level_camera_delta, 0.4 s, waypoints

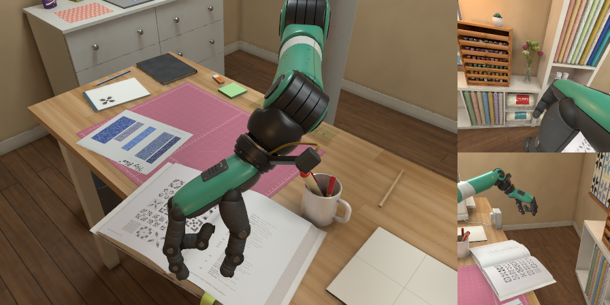R -40 470 316, -3 92 -38, -99 -7 -10, 26, tips 21 26 153, 22 90 155, 9 54 93. Camera 1583, -1 63 78, 100 1 0

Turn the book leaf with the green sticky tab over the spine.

R507462501503502500499t500499500i501500499m500500500
